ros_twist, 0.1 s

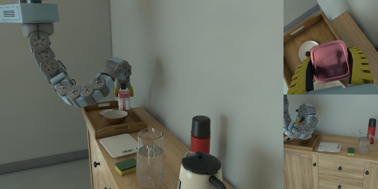R 246 457 154, -36 33 -88, 69 72 -1, 78. Base. Camera 1506 -680 654, -67 69 -28, 72 69 -2

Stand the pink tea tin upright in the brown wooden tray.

twist: {linear: {x: 0.001, y: -0.001, z: -0.114}, angular: {x: 0.00, y: 0.00, z: 0.00}}
gripper: {position: 0.068}
cmd_vel: {linear: {x: 0.000, y: 0.000}, angular: {z: 0.00}}
